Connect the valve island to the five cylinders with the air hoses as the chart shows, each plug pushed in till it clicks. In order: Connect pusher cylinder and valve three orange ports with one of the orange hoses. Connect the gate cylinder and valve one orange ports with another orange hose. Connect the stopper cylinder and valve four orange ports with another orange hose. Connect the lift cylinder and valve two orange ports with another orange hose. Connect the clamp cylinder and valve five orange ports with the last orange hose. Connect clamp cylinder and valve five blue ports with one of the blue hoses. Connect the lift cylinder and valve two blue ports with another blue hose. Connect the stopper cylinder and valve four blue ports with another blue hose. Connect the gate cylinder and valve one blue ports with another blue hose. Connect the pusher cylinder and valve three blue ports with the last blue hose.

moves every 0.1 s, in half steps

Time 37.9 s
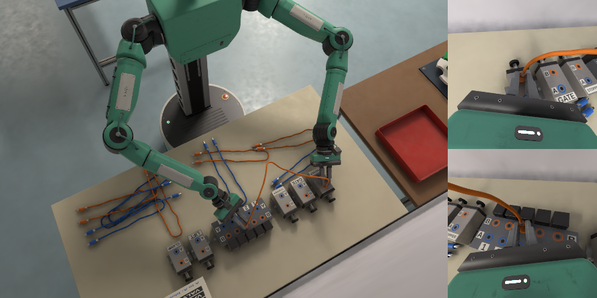C565 R521832319564555446435501424014e406768385 L604832360507557418400500492013e615770493

hold
R496498504500502500511 L500496504500500500511
R498498502
L498498502
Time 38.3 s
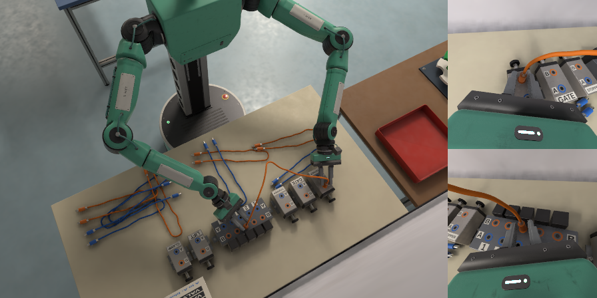C565 R521832319563555445434501425025e405769386 L604832361507557418400500492024e615770493

hold
R498498504 L498498504
R487486515e492486497 L496486520
R471472529 L494472538
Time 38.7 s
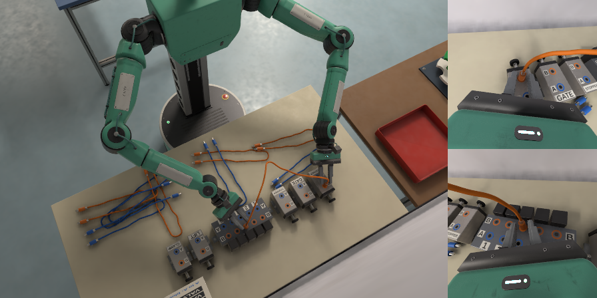C565 R519830320563555445434501425025e404768386 L603831363507557418400500492024e616770494

R454458544500498502500 L491460557
R447452555503496506500 L485452571500504500500
R448458563512488517500 L475452576504516500500e531450555
R449466570521480530500 L469456579506528501500e529430553
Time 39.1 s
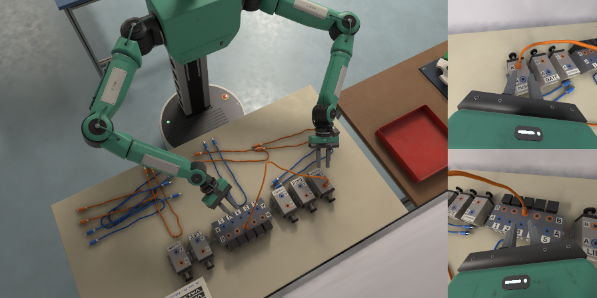C565 R508822332561563452439499421025e392758387 L599821377501558419400500499024e622765507

R449472572526476541500e494384501 L462458581508534499500e524414548
R449480578530472547500e504418502 L454462586510540499500
R452486584531468553500e506464501 L446462587510546499500e510406539
R454488586529466557500e530454497 L440464589510546499500
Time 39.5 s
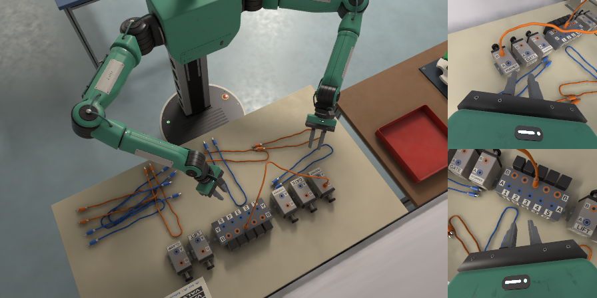C565 R498818348541588478457498410025e390740387 L590813395479563426404501528024e627746518

R451492590529464559500e549446494 L435468592510546499500
R453490592522464564500 L429468598510548497500
R449494596520462568500 L424468603508546497500
R447498597514462570500 L422470601508540497500
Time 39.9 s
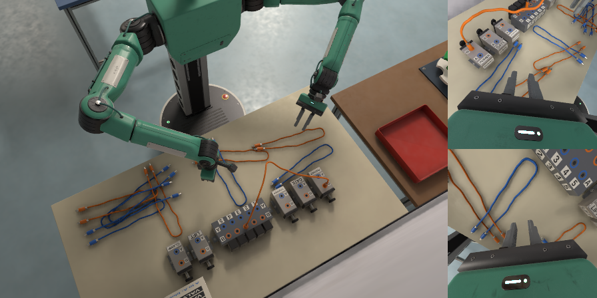C565 R487817368499600499483498401025e400729387 L575807415459569440418501557024e629743531

R445506597510464569500 L427476594506532497500
R447520595506466567500e603478496 L439482573504520498500e499492530
R449534592502468564500e603504496 L457486550502512498500
R461552575500474548500e581540491 L476492526
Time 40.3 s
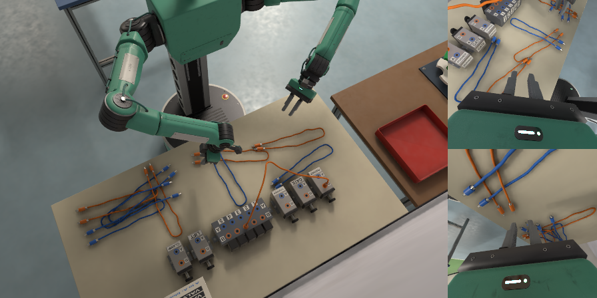C565 R477822387455589495508498400025e418725386 L564804429453571447426501567024e629742539

R473566554499484530500e555560489 L489498509
R483564533501492514500e537552491
R491554515e528534497
R495532506e518518500
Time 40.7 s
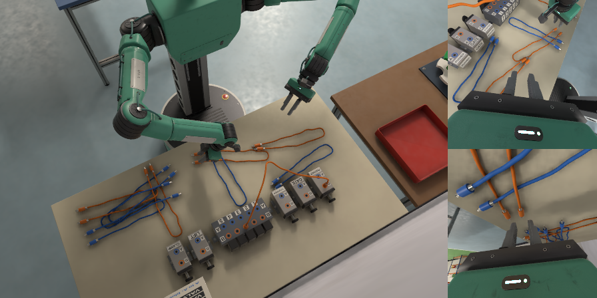C565 R474835392447585493513499401025e427735384 L563804429453571448426500567024e629742539

R498512504500500500500e504514498
Re502504500
hold
L498498502
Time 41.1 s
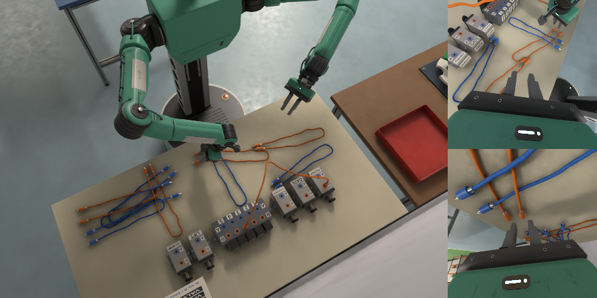C565 R474836393447585493513499401025e427736384 L563804429453571448426500567024e629742539

hold
hold
R496498502
L496498502
hold
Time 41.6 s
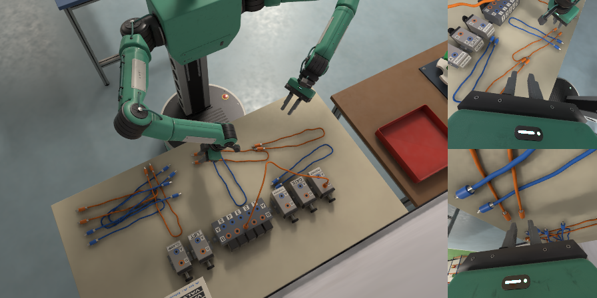C565 R474835393447585493513499401025e427736384 L563803430453571448426500567024e629742539

hold
hold
R496506500500502498500e492514497
R494516499501502494500e476530494
R492526499501504488500e461544492
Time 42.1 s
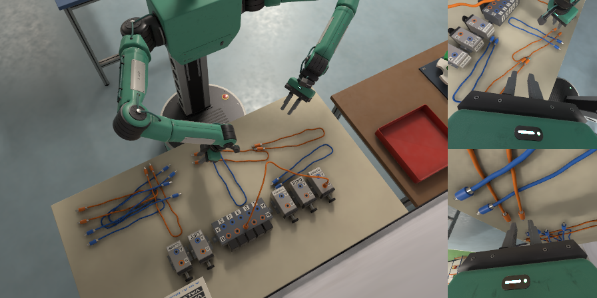C565 R474837393449586493512499401025e425738384 L563803430453571448426500567024e629742539

R494532499501506484500
R494532499
R496528500
R498522502500500498500
